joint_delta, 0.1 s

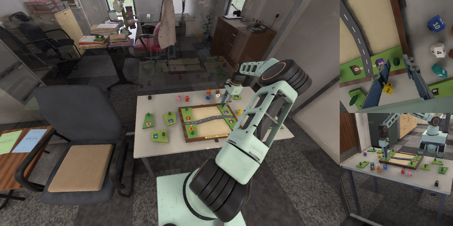R joints 51 61 33 66 -32 62 -108, 554 -351 783, 0 2 -100, 100 1 0, 38. Torso joints 281. Base. Camera -4 126 1412, 63 -8 -77, -12 -99 0

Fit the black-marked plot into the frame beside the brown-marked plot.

R500478504499508521499500 B500500500
